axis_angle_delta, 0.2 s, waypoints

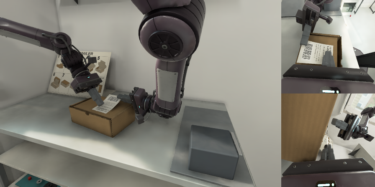R 522 -51 885, 10 100 0, -42 4 91, 0. L 442 -4 883, -7 -64 -76, -99 10 0, 0. Base. Camera -14 -390 1123, 86 39 -33, 42 -91 0

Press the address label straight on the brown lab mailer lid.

right position: 0.0 0.0 0.0; rotation: -0.88 -0.12 -0.47 0.2; gripper: 0.0
left position: -0.1 -0.4 -1.4; rotation: 0.48 -0.75 0.46 0.2; gripper: 0.1
base: 0.0 0.0 0.0
